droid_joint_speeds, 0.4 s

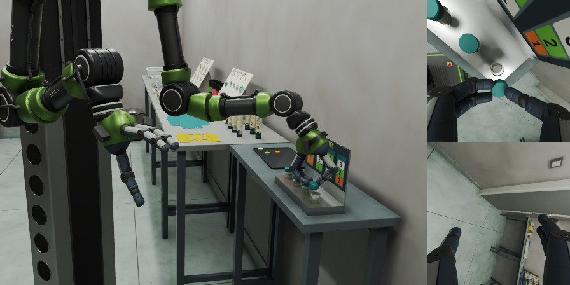R joints 9 -25 141 0 -99 0, 429 -274 230, 83 -13 -54, 53 -8 84, 126, tips 0 -75 146, 12 74 147, -12 74 147. L joints 4 3 96 9 -53 168, 581 236 82, 13 -1 -99, 99 -11 13, 16, tips 0 17 129, 12 -16 131, -12 -16 131. Torso joints 768. Base. Camera 894 -847 484, -49 83 -26, 86 51 3

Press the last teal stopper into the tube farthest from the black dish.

[0.00, 0.00, 0.00, 0.00, 0.00, 0.00, 0.00, 0.000, 0.000, 0.000, 0.000, 0.000, 0.000, 0.000, 0.000, 0.000, 0.05, 0.01, -0.04, 0.05, 0.02, -0.07, 0.99, 0.000, 0.000, 0.000, 0.000, 0.000, 0.000, 0.000, 0.000, 0.000, 0.000, 0.000, 0.000, 0.000]
